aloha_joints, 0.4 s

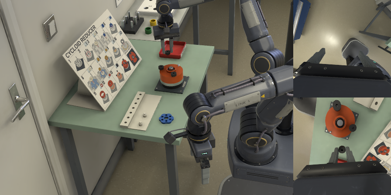R joints 20 28 30 82 -34 79 -98, 505 -266 133, 0 1 -100, 91 41 0, 24. L joints 7 -21 -27 105 -26 84 -4, 202 460 200, 0 0 -100, 47 -88 0, 110. Torso joints 405. Base. Camera -10 1367 1186, 29 -74 -61, -95 -30 -9
[0.114, -0.373, -0.464, 1.824, -0.456, 1.464, -0.067, 1.00, 0.342, 0.494, 0.528, 1.426, -0.595, 1.374, -1.711, 0.21, 0.405, 0.000, 0.000, 0.000]

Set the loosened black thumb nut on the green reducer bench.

[0.114, -0.373, -0.463, 1.823, -0.456, 1.465, -0.067, 1.00, 0.316, 0.540, 0.482, 1.334, -0.592, 1.399, -1.449, 0.11, 0.405, 0.000, 0.000, 0.000]
